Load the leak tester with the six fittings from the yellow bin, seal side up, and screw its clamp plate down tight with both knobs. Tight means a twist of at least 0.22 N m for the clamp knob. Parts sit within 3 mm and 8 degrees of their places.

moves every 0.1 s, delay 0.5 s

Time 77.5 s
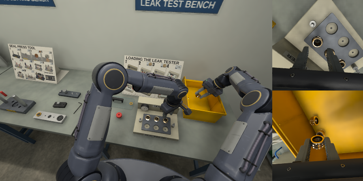C547 R606650376458590514573542446030e599573300 L547652338500600500414500449039e479558316

R463464478519474501500 L495484500500516493500
R463470478520474501500 L496483500500517492500
R463476477521475501500 L496484500501517492500
R462483476522475500500 L496483500501517492500
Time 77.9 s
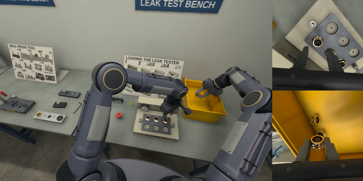C548 R603648374456589514575545452030e598570297 L546651338501600500413501451039e478558316

R463490477522475499500 L496483500502517492500
R463495477523476499500 L496483500502517491500
R463498477524477499500 L495483500502517491500
R462501477525477498500 L495483500503517491500
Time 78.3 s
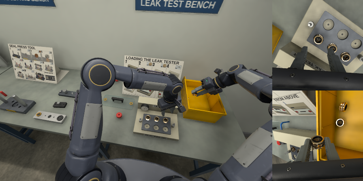C547 R589634366448583521584553497030e598556283 L545644338512599498404511473044e469556317

R463503477526478498500 L496483500504516491500
R463505477526479497500 L496483500504516492500
R463507476526480496500e502498489 L496483500504516492500
R466508478525482496500e504500492 L496485500504513492500
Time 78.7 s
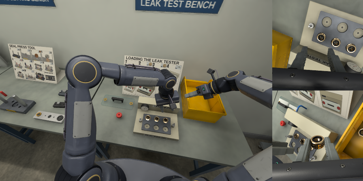C547 R573629356440575527577546544030e598550270 L544637339523597496403523498044e460555318

R472507481522485497500 L497488500504510493500
R483504488514490498500 L498492499503506496500
R494501495
hold
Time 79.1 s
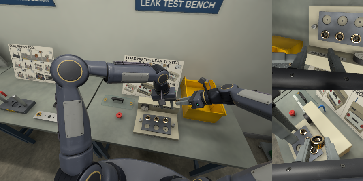C547 R557630346432566534558519580030e599548262 L543630339534594494409535524044e450555318

hold
hold
hold
L504510498499500500500
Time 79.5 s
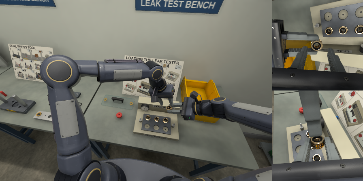C547 R545634339428558537539490591030e602549259 L542625340542590493418541540044e445555318

L509520497
L509520497
L506515497
L503507498500500500500
hold
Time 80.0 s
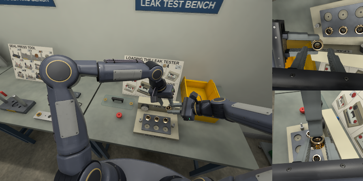C547 R545634339427558537538489592030e602549259 L542626339542590493418541539044e444555318

L499499499
L499499499500500500460
L499499499500500500460
L499499499500500500460
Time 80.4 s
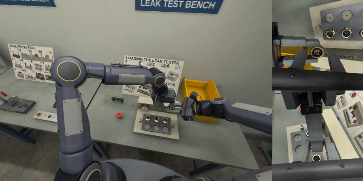C547 R545634339428558537539489592030e602549259 L545634338542591492418541539044e448558322

hold
L499500499501500500466
hold
L499500499500500500500
hold
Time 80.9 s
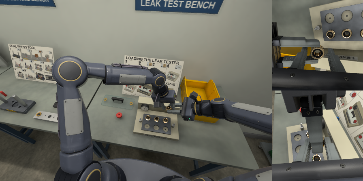C547 R545634339428558537539489592030e602549259 L545634338542591492418541539041e449558322

hold
hold
hold
R499499499500500500514
R499499499500500500511
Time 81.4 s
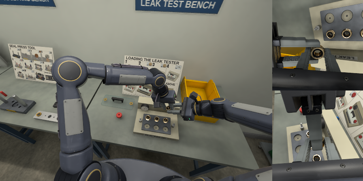C547 R545634339428558537539489592030e602549259 L545634338542591492418541539030e449558322

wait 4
R503496497
R509491494
R520487495499500498500
R532485499498499496500
